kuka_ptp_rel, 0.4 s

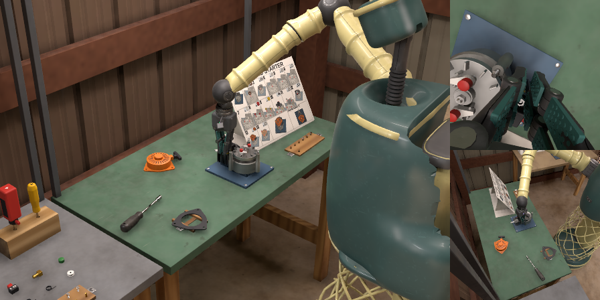R joints 118 30 43 105 -71 -55 -41, 730 -142 108, -1 -1 -100, 99 16 -1, 9. Torso joints 706. Base. Camera -509 1472 1279, 53 -69 -50, -79 -61 0

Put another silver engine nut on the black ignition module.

PTP_REL {A1 0.74, A2 -0.57, A3 -0.70, A4 -0.28, A5 1.26, A6 0.35, A7 5.61}
GRIP(0.2)
